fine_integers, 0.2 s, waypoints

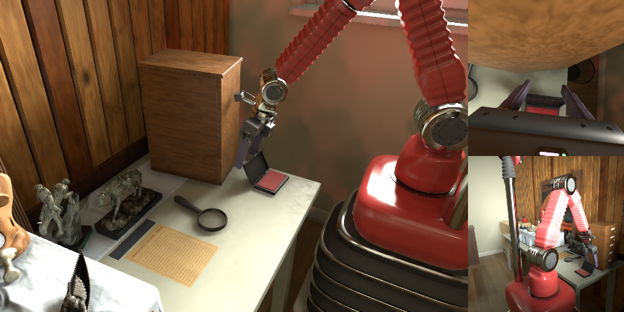R 529 94 803, 28 -3 -96, -9 -100 1, 82. Camera 124 983 1416, 38 -76 -53, -89 -46 2
52864,9413,80292,30866,-1370,4451,8187

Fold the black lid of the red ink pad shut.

51647,9445,80679,30924,-1378,4267,8187
